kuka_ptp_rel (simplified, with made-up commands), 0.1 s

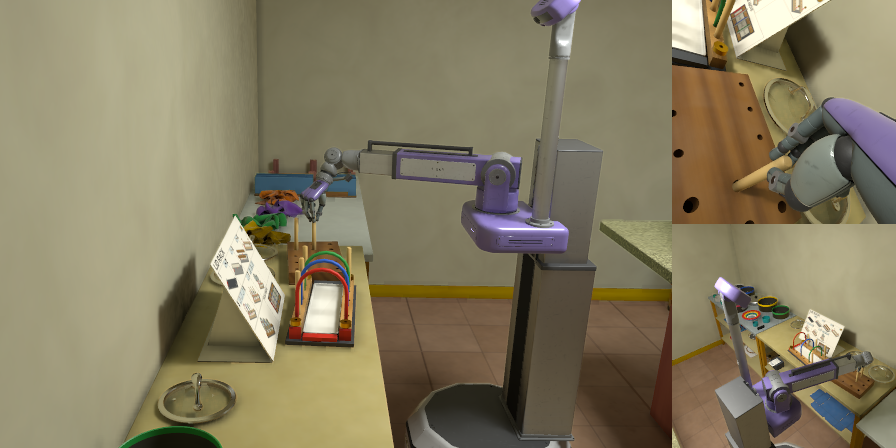R joints 19 90 103 34 -74 -68, 672 -100 1003, 0 -1 -100, 71 70 0, 6, tips 16 38 121, 24 58 122, 6 59 122, -8 30 74, -17 31 65. Torso joints 707. Base. Camera 657 2103 1659, -3 -96 -29, -100 2 2

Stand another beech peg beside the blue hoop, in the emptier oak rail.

PTP_REL {A1 -0.11, A2 1.51, A3 0.1, A4 -0.24, A5 -1.20, A6 0.95}
GRIP(0.0)
SET_ring({ring_x 0.0, ring_y -0.3, ring_z -0.9})
SET_little({little_x 0.2, little_y -0.8, little_z -1.9})
